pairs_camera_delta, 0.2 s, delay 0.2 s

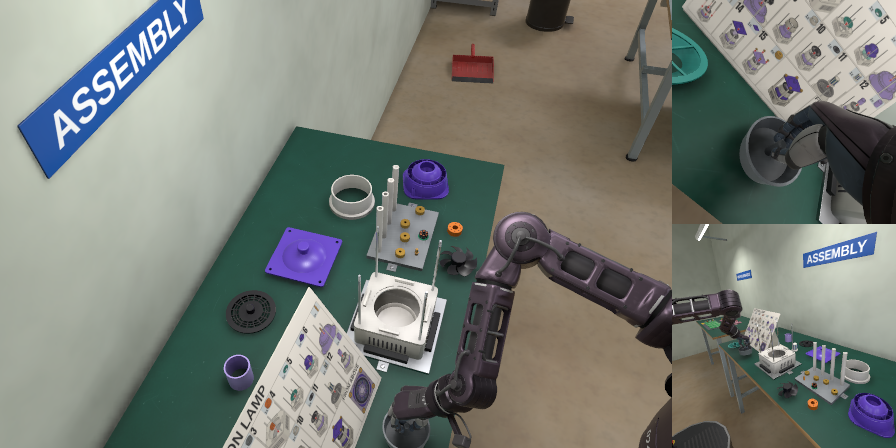R 138 390 1075, 4 67 74, -98 -12 16, 6, tips 13 31 104, 20 50 105, 5 49 105, -8 34 49, -18 33 44. Base. Camera 1124, -3 -67 -74

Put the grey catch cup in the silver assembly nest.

position x=+0 y=-11 z=-13 grip=-6 thumb thumb_x=+0 thumb_y=+7 thumb_z=-2 index index_x=-1 index_y=-4 index_z=-1 middle middle_x=+0 middle_y=-4 middle_z=-2 ring ring_x=-1 ring_y=+2 ring_z=-2 little little_x=+0 little_y=+2 little_z=-2 | base forward=+0 left=+0 turn_left=+0.0
